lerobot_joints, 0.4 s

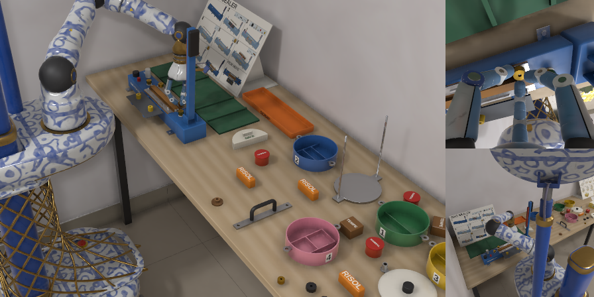R joints -51 63 -75 109 60 69 89, 472 -17 75, -11 -8 -99, -72 -68 13, 16, tips 0 -18 146, 8 11 143, -15 9 146. Torso joints 529. Base. Camera -400 -1761 1245, 42 70 -58, 86 -52 0
{"j1.pos": -51.2, "j2.pos": 63.3, "j3.pos": -74.7, "j4.pos": 109.4, "j5.pos": 59.8, "j6.pos": 69.0, "j7.pos": 89.2, "grip.pos": 11, "thumb_x.pos": 0.0, "thumb_y.pos": -17.9, "thumb_z.pos": 146.1, "index_x.pos": 8.3, "index_y.pos": 10.9, "index_z.pos": 142.8, "middle_x.pos": -14.6, "middle_y.pos": 8.6, "middle_z.pos": 145.7, "t1.pos": 529.5, "forward.pos": 0.0, "left.pos": 0.0, "turn_left.pos": 0.0}

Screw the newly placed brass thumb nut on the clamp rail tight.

{"j1.pos": -45.7, "j2.pos": 54.7, "j3.pos": -66.2, "j4.pos": 110.0, "j5.pos": 54.9, "j6.pos": 63.0, "j7.pos": 44.3, "grip.pos": 12, "thumb_x.pos": 0.0, "thumb_y.pos": -17.9, "thumb_z.pos": 146.0, "index_x.pos": 12.3, "index_y.pos": 8.9, "index_z.pos": 143.8, "middle_x.pos": -14.7, "middle_y.pos": 8.7, "middle_z.pos": 145.7, "t1.pos": 529.1, "forward.pos": 0.1, "left.pos": 0.0, "turn_left.pos": 0.0}
